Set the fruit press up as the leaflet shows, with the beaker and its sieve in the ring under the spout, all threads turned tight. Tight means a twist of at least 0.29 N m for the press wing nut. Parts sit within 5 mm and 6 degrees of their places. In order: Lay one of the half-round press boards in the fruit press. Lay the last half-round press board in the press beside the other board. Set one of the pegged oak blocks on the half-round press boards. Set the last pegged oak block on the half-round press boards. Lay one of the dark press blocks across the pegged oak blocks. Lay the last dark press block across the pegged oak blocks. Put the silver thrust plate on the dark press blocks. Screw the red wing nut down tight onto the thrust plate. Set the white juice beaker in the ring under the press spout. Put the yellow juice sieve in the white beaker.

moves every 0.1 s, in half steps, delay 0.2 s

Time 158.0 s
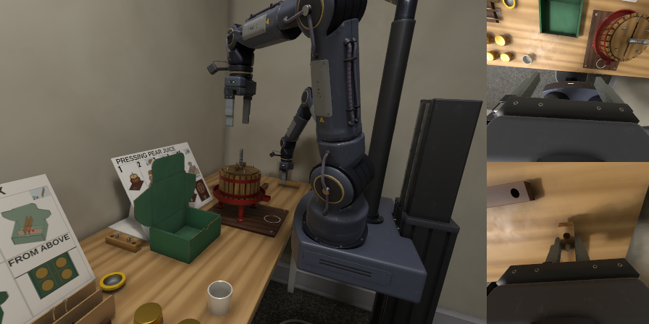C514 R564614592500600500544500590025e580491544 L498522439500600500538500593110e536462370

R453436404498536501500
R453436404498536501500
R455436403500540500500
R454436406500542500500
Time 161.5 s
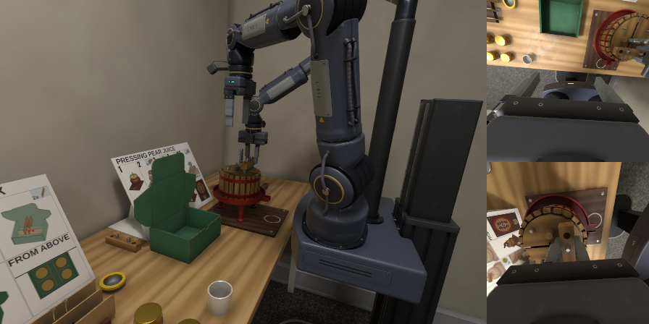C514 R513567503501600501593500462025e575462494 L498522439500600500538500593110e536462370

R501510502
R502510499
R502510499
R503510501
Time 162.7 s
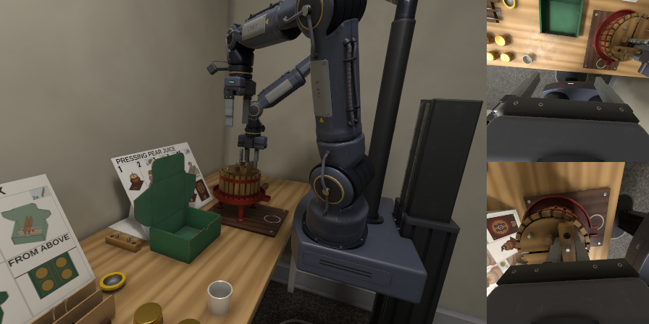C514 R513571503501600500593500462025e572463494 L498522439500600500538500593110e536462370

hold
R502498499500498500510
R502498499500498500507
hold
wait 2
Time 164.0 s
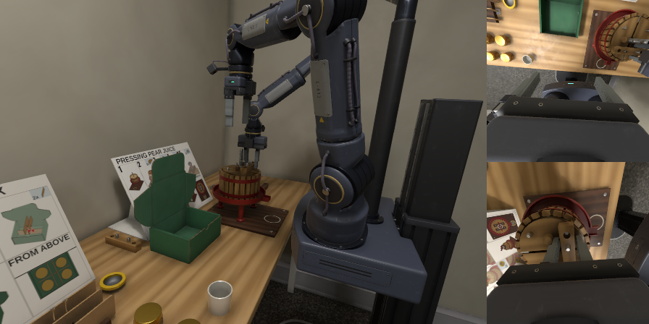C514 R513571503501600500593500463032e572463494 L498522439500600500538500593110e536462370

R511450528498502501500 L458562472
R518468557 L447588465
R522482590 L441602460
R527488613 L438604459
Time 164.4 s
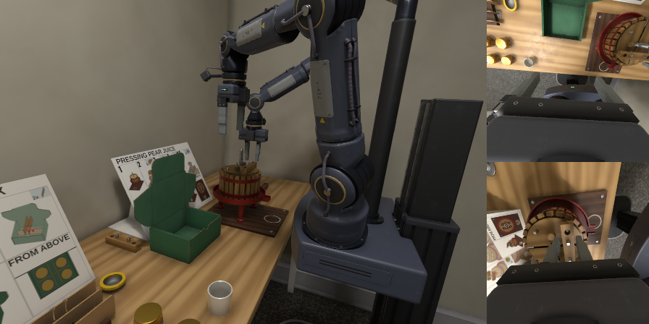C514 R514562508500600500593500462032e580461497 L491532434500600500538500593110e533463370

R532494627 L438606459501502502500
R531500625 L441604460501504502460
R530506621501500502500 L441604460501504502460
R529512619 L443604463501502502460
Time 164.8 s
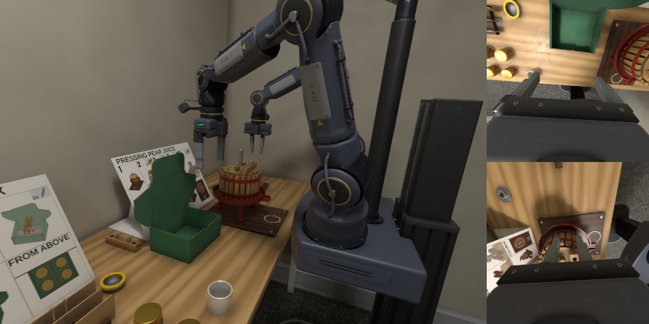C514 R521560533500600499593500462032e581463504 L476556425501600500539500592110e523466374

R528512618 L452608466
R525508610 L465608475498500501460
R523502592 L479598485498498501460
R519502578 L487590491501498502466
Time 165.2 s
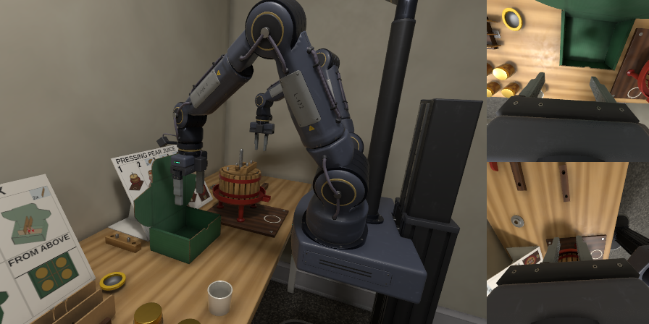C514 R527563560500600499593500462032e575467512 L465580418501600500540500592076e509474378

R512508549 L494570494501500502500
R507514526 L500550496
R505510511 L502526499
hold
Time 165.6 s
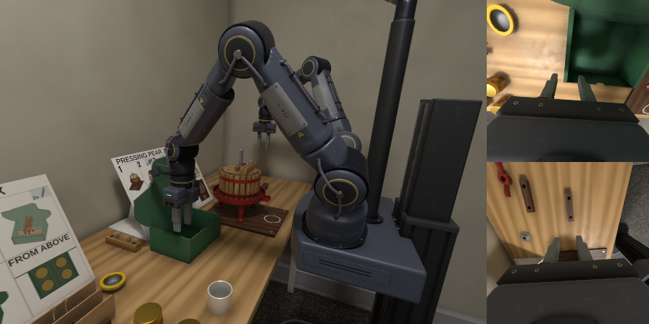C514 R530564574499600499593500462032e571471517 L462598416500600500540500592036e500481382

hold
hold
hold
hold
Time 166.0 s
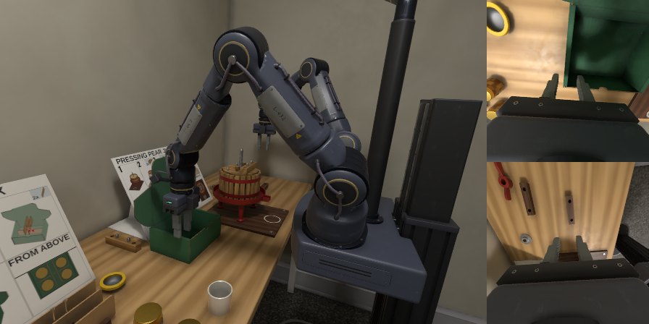C514 R531565575499600500593500462032e571472518 L462600417500600500540500592036e499481383

hold
hold
L502498496
hold
L502498499
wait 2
L502482499
L501474497500502500500
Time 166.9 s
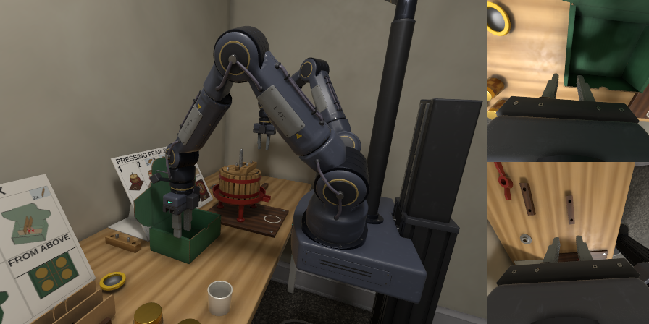C514 R531565575499600500593500462032e571472518 L462600416500600500540500592036e500481383

L500508496
L496550493
L497556495
L501538497501500502500
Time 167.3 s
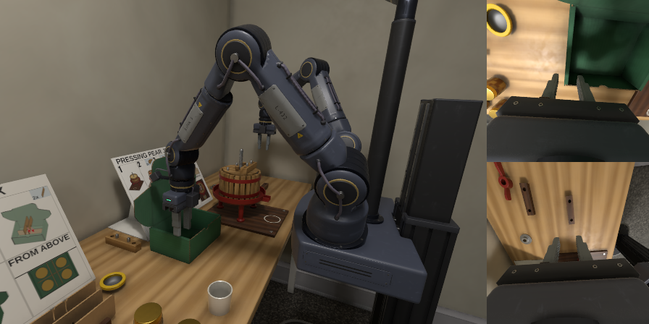C514 R531565575499600500593500462032e571472518 L461603416500600500541500591036e498483383

L502518499
hold
hold
L501498497500500500497
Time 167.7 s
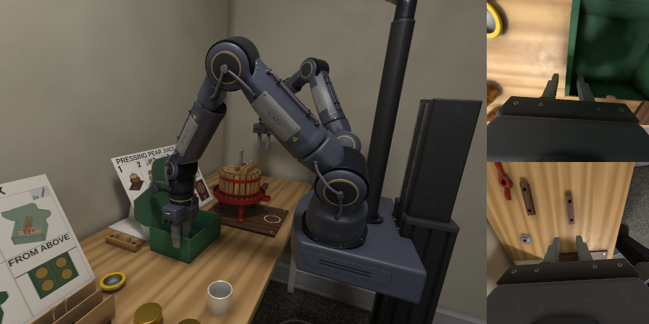C514 R531565575499600500593500462032e571472518 L461608416500600500541500591036e495486385

hold
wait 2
L502500499500500500497
hold
L502498499500500500497
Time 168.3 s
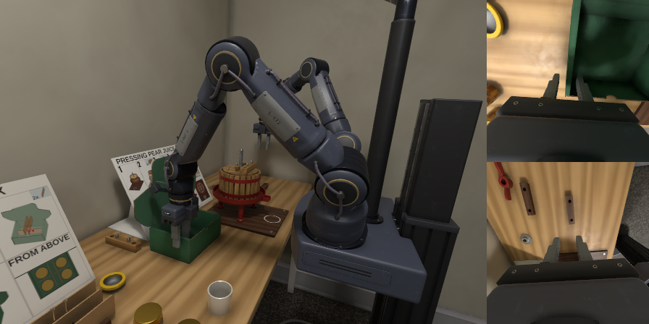C514 R531565575499600500593500462032e571472518 L461608415500600500540500591029e495486385

L502498499
L502498499500500500497
hold
L502500499500500500497
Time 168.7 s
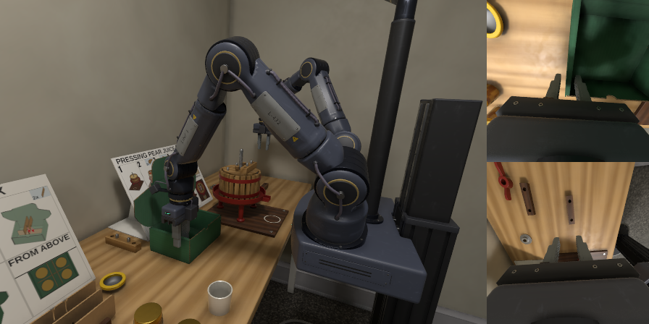C514 R531565575499600500593500462032e571472518 L461608415500600500540500591023e495486385

hold
L502498499500500500497
hold
L502498499501500502497
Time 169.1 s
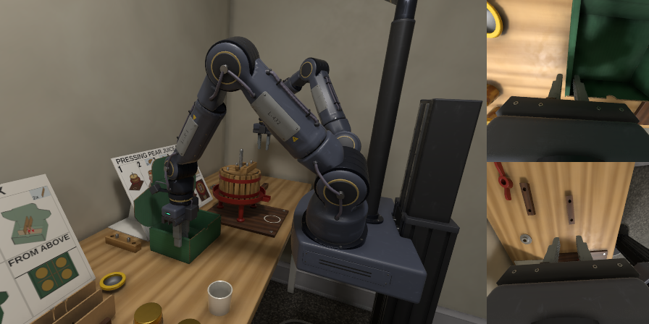C514 R531565575499600500593500462032e571472518 L461608415500600500540500591017e495486385

hold
L502500499500500500497
hold
L500500500500500500497
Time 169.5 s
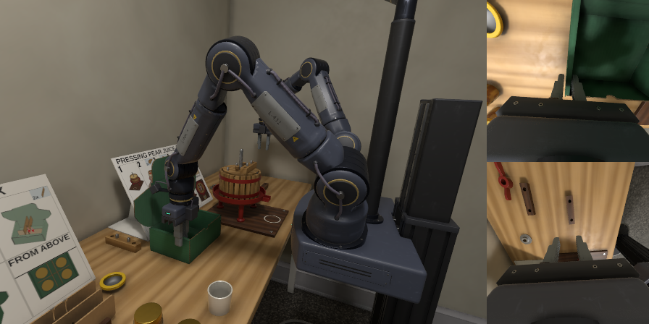C514 R531565575499600500593500462032e571472518 L461608415500600500540500591012e496485385

hold
L502498499500500500497
hold
hold
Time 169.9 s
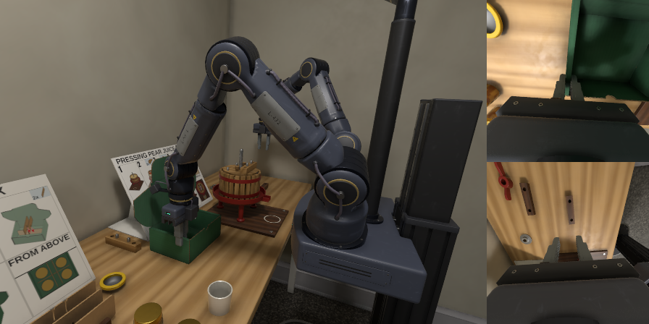C514 R531565575499600500593500462032e571472518 L461608416500600500540500591009e495486385

L503498498
L509498499
L512500500
L512500500
L512498500
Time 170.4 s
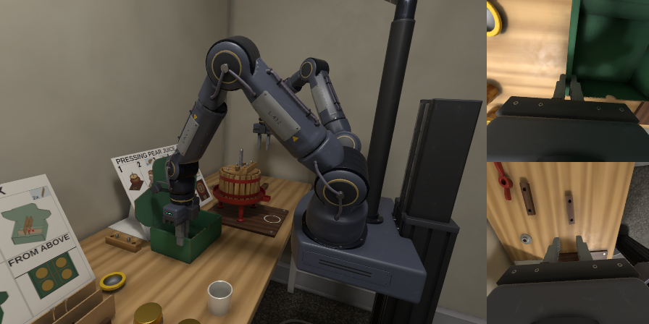C514 R531565575499600500593500462032e571472518 L463608416500600500540500591008e496485385

L513498501
L514500500
L514500500
L513498501
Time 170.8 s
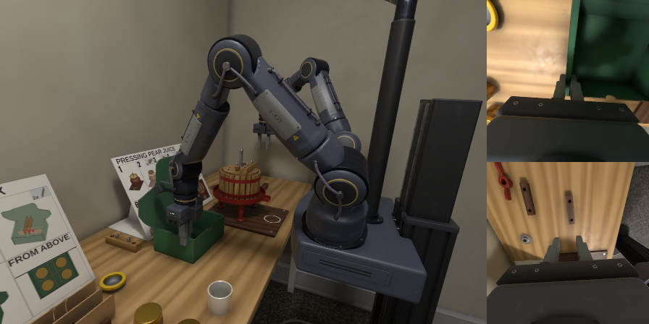C514 R531565575499600500593500462032e571472518 L465608416500600500540500592008e497484386

L513498501
L512500500
L512500500
L513498501
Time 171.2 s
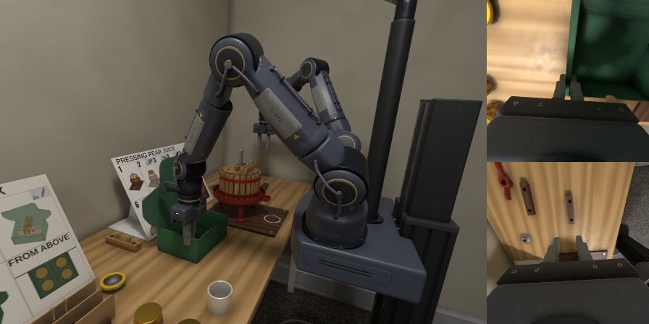C514 R531565575499600500593500462032e571472518 L467608416500600500540500591008e498483386

L514498500
L513500499
L512500500
L510498501
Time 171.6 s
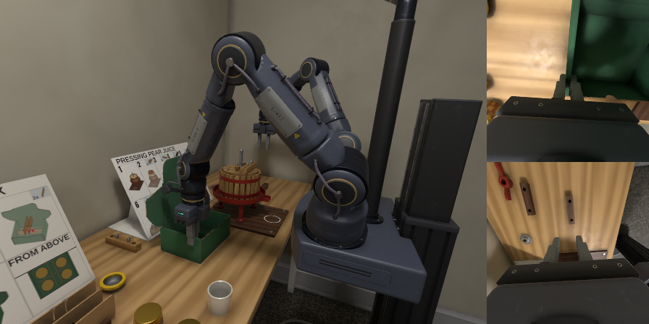C514 R531565575499600500593500462032e571472518 L470608416500600500540500591008e498482387

hold
hold
L502500499500502500522
hold
L502498499500500500500
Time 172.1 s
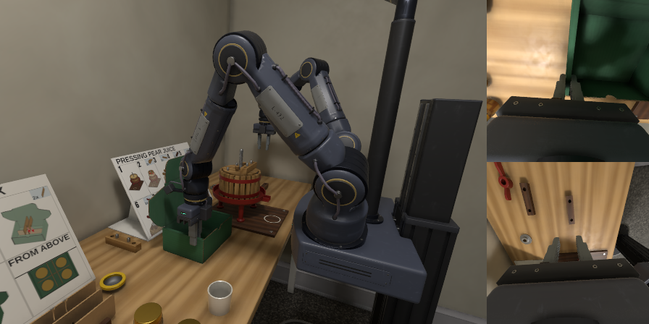C514 R531565575499600500593500462032e571472518 L471608417500600500540500591008e499482387

hold
hold
hold
L499476498
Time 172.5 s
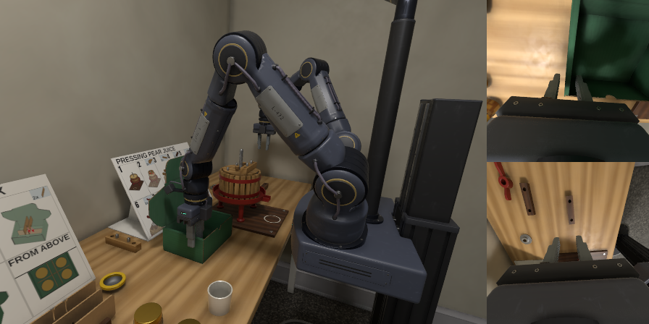C514 R531565575499600500593500462032e571472518 L471608417500600500541500591030e499482387

L501454497
L511450495
L527458490e530476473
L546464480
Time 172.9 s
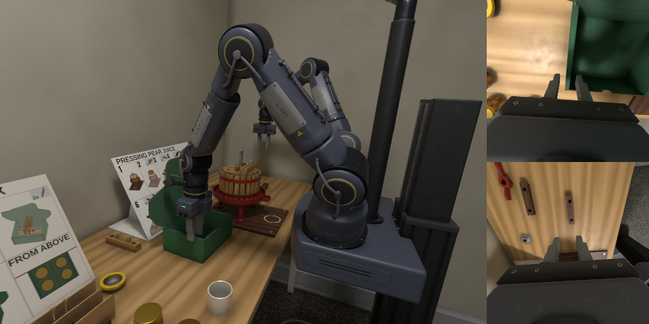C514 R531565575499600500593500462032e571472518 L472600416500600500541500591030e504478384

L564470471
L567480471
L556490476
L537502483
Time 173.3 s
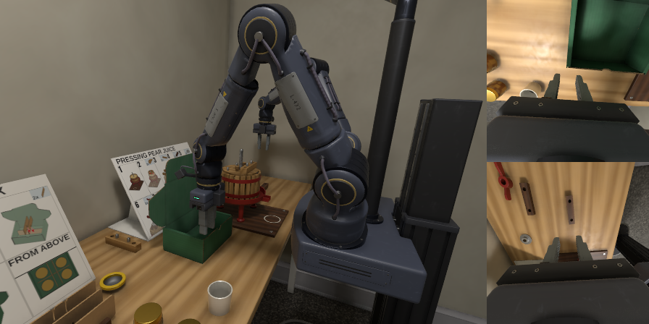C514 R531565575499600500593500462032e571472518 L484594411499600500541500591030e513471377

L520510490
L507510496
L503504498
hold
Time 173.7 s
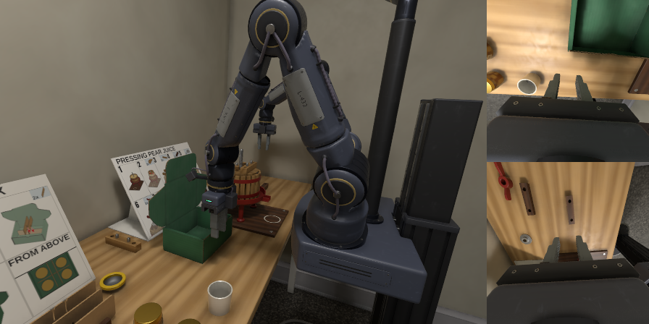C514 R531565575499600500593500462032e571472518 L489595409500600500541500591030e515470377

hold
B500503499
B499511496
B498523492
B497535488
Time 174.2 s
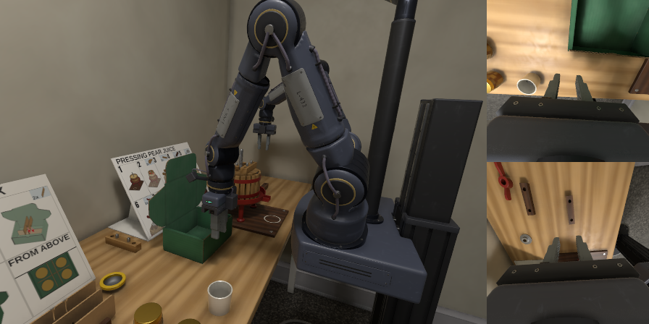C514 R531566575499600500592500462032e571472516 L489595408500600500541500591030e514470375

B496545484
B495553481
B495559479
B495561478
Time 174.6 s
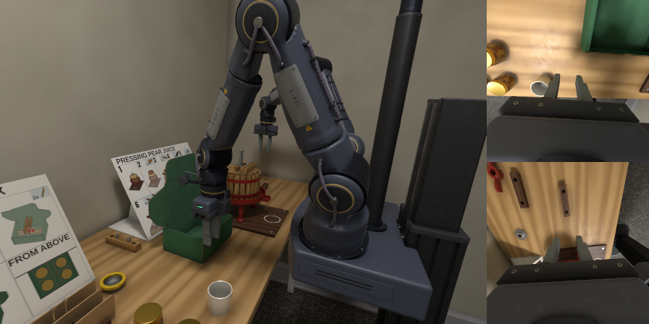C514 R532566561499600500591500458032e569471498 L483595396500600500545500589030e506470360

B495562477
B495560478
B495557480
B495550483
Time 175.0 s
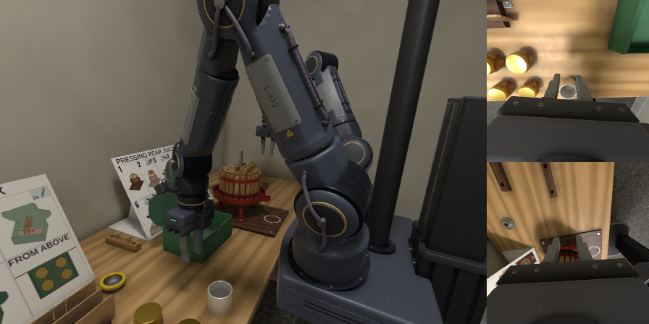C514 R533565539499600500588500452032e566472474 L472595378500600500551500586030e493470341

B496542485
B497531489
B498519493
hold
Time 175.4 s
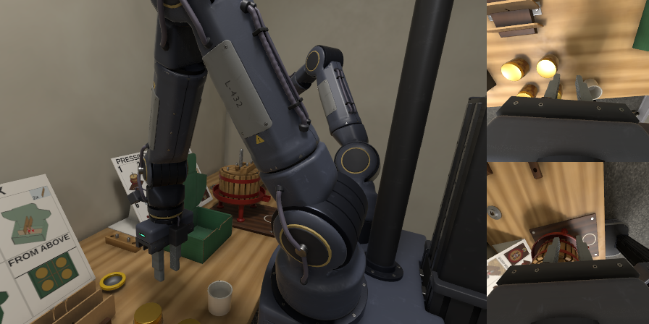C514 R532565521499600500585501448032e562472457 L464595364500600500555500583030e484470327

hold
hold
hold
hold
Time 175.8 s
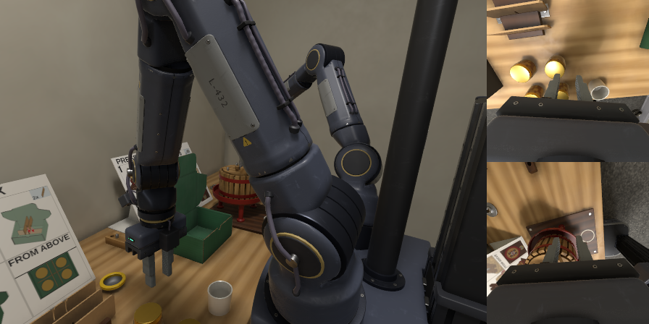C514 R532566519499600500585500447032e562472456 L463595362500600500556500583030e483470326

hold
hold
L492488512500518500500
L482476528500538500500
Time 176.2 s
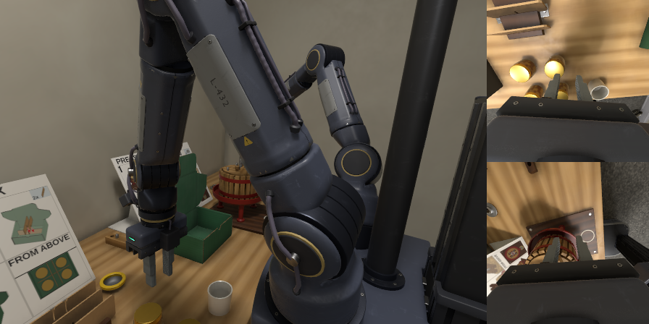C514 R532565519499600500585500447032e562472456 L463595362500600500556500583030e483470326

L470472547500560500500
L461472561500578500500
L456470567500586500500
L454468572500588500500
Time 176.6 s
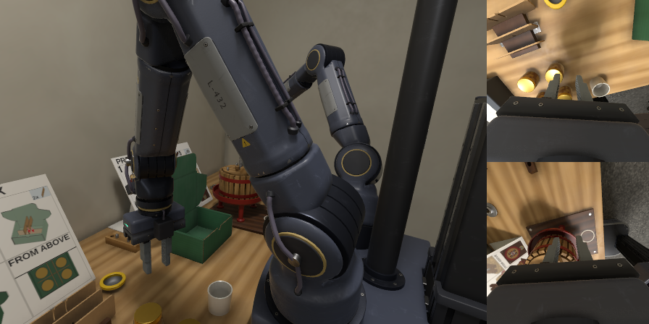C514 R532565519499600500585500447032e562472456 L458591370500600500581500559030e480472327

L453464573501588501500
L450458576501588501512
L448454580500586500500
L448454583500582500500
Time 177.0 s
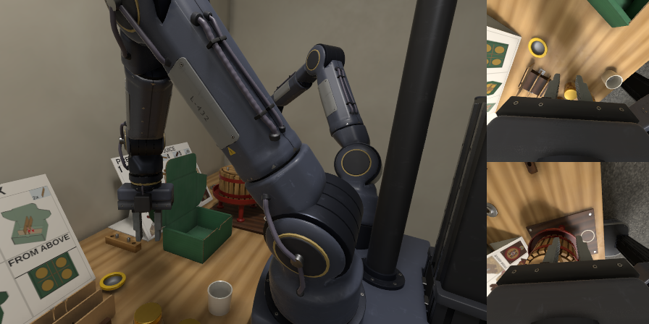C514 R532565519499600500585500447032e562472456 L447583387500600500600500495030e473477331

L447458584501582501500
L445460585501584501500
L450464579500586500500
L458466566501584501500
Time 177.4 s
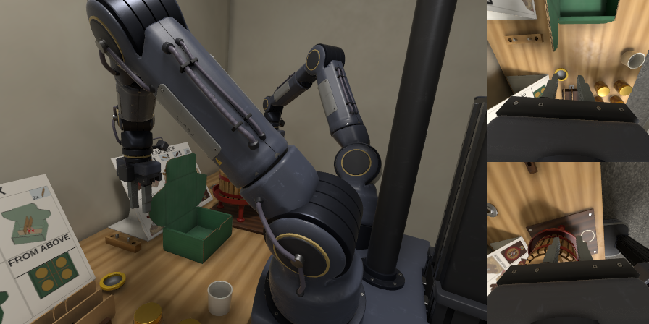C514 R532565519499600500585501447032e562472456 L435573406500600500577500436042e465487341

L464464555501588501500
L470464544501588501500
L477468534501586501500
L483474526501582501500
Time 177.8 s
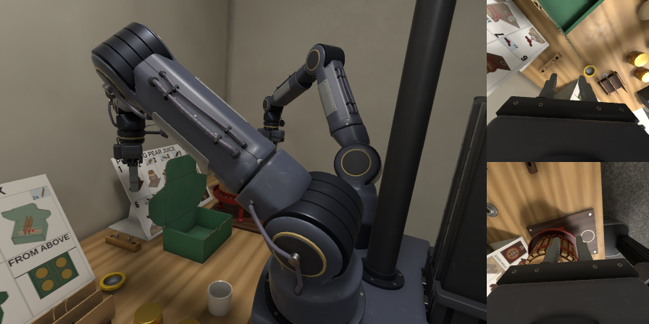C514 R532565519499600500585500447032e562471455 L427566420501600500522500402042e461496352

L488490516500562500500
L493502510500544500500
L497504503501524501500
hold
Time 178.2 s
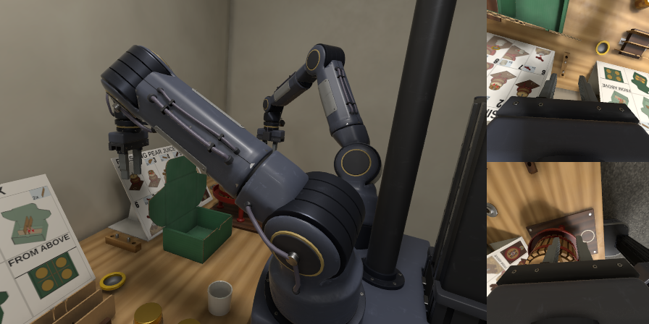C514 R532565519499600500585500447032e562471455 L423562426501600500468500405042e460500357

hold
hold
R501472499
R501446499
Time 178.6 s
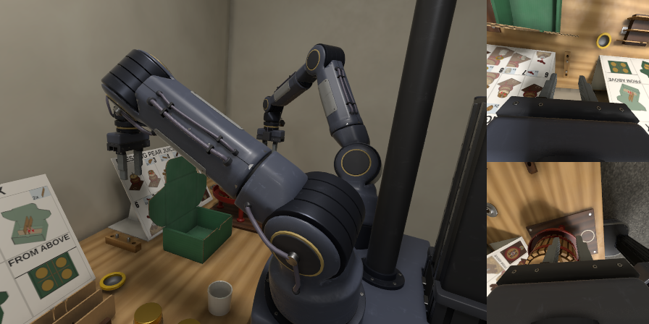C514 R532565519499600500585500447032e562471455 L423562426500600500462500407042e460500357

R500432497501500499500 L503498497
R497434497
R499456499
R500482497
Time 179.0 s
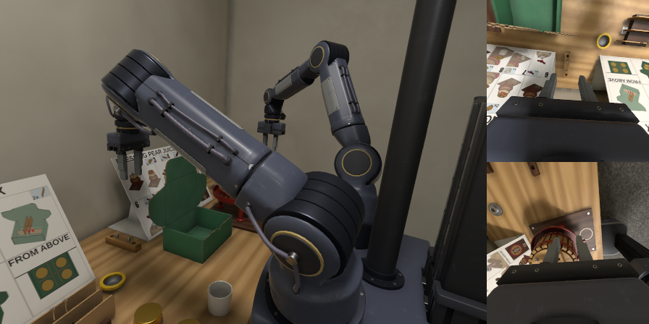C514 R532554519500600500585500447032e565469452 L423562426500600500462500407042e460500356

R500494497
hold
hold
hold
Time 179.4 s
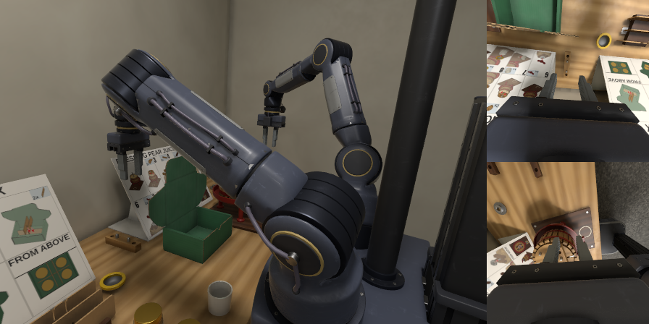C514 R532550519500600500585500447032e566469452 L423562426500600500462500407042e460500357

hold
hold
R500498497
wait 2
B499504500
B498514500
B497523499
B497523499
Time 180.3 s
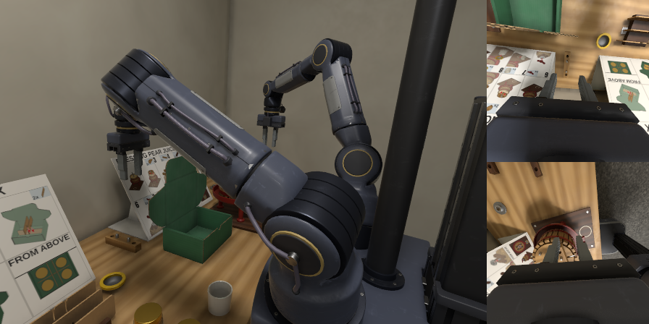C514 R531551518500600500585500447032e565469449 L422562424500600500462500407042e459500354

B498512500
hold
hold
hold
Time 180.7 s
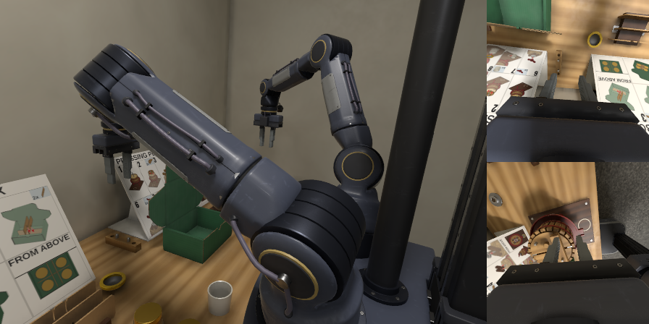C514 R528550511500600501585500447032e562469444 L419562418500600500462500407042e456500349

hold
hold
hold
hold
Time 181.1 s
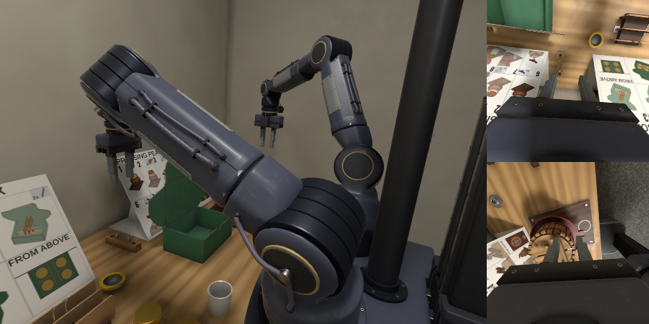C514 R528550511500600500585500447032e562469444 L419562418500600500462500407042e456500349

L504510504
L507528510
L508556517
L510584523
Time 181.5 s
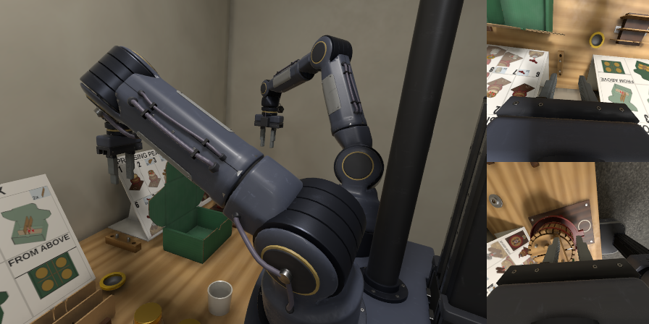C514 R529550512500600500585500447032e562469444 L420565420500600500462500407042e456501350

L513600526
L512602525500502500500
L509604516
L503598506
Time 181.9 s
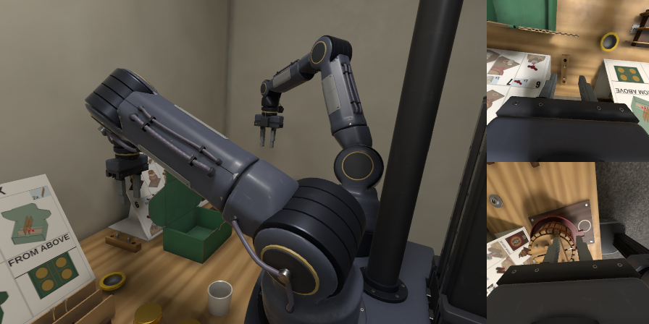C514 R528550512500600500585500447032e562469444 L422586426500600500462500408042e454511356

L501586499
L500576497
L500560497
L501542499
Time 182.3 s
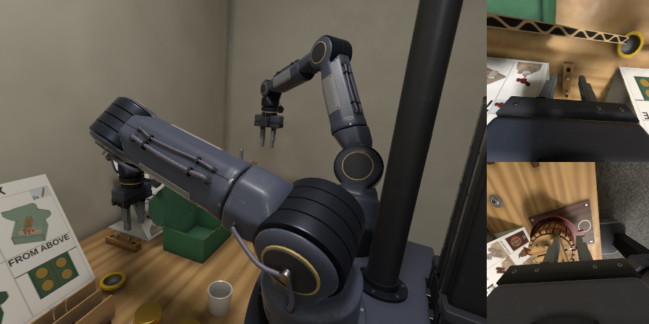C514 R528550512500600500585500447032e562469444 L423606427500600500461500408042e452521359

L501522499
hold
hold
hold
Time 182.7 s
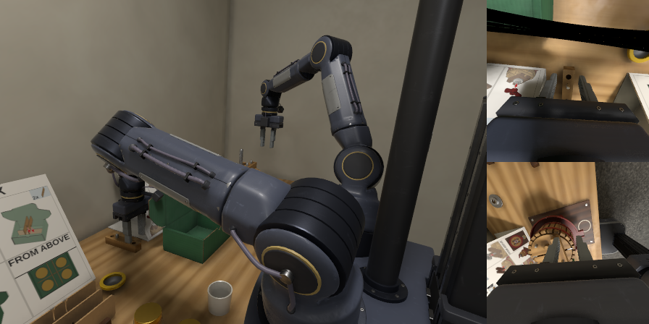C514 R529550512500600500585500447032e562469444 L423612427500600500461500408042e452524360

hold
L500516494501498501500
L500536494
L500540494500498500500
L500532497500498500460e497528503
L500518497500498500460e496524501
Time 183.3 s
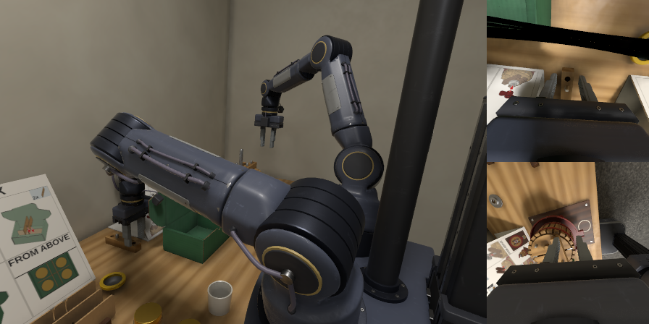C514 R529550512500600500585500447032e562469444 L423618426500600500462500407042e451527360

L501508499500498500460e500512503
L501500499501500501463
hold
hold
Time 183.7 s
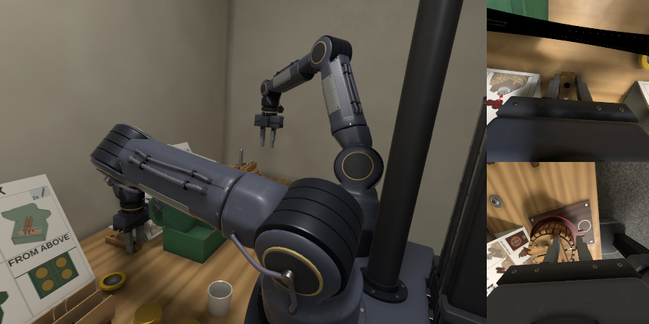C514 R528550512500600500585500447032e562469444 L423621426500600500464500407026e451530360

hold
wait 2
L500464497500498500500
L499426496
L498398491500494500500
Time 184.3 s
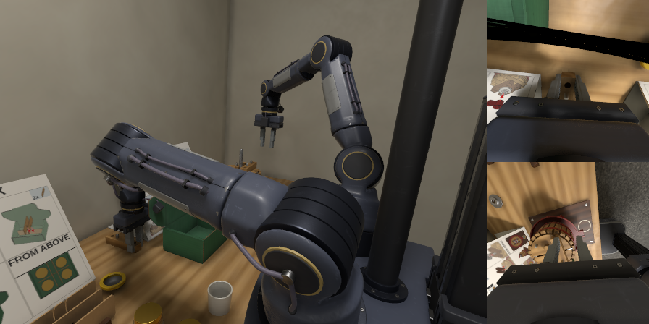C514 R528550512500600500585500447032e562469444 L423619426500600500464500407025e451528360

L498384486500486500500
L497374479500478500500
L503378470499472499500
L517384462499472499500
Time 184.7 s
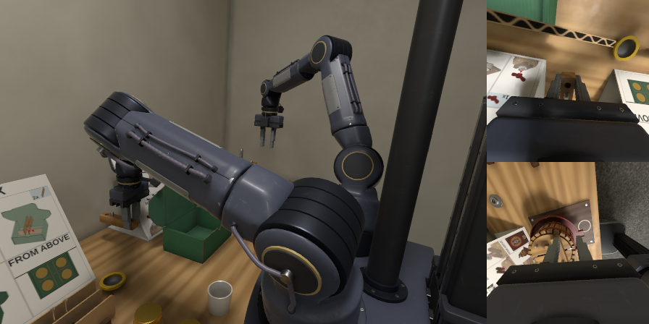C514 R529550512500600500585500447032e562469444 L422594423499600500474500404025e453512354

L536388456500476500500
L554394456500484500500e525426444
L567398457500492497500
L575406463
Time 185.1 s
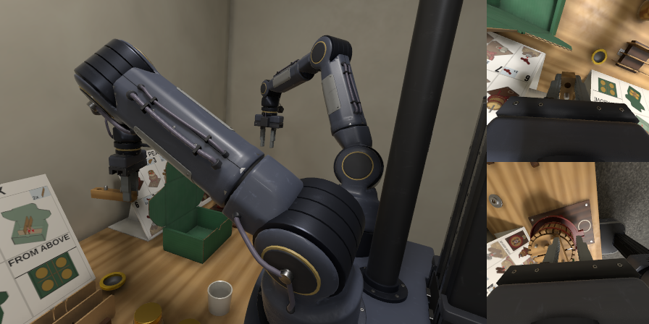C514 R529550512500600500585500447032e562469444 L429569415499600500491500400025e458495343

L582408465
L582412468
L576418471500502500500
L566434474
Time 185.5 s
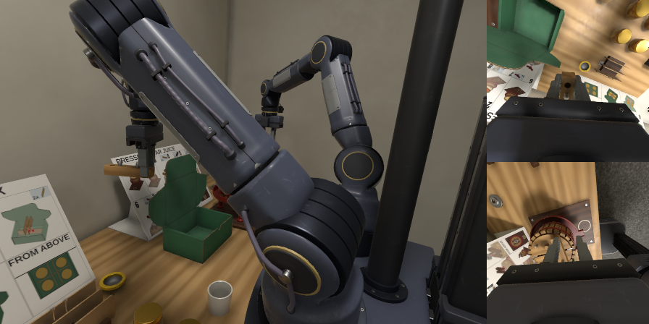C514 R529550512500600500585500447032e562469444 L445549407500600500492500400025e467481332

L556448478499502499500
L542470483
L529488490
L513498493
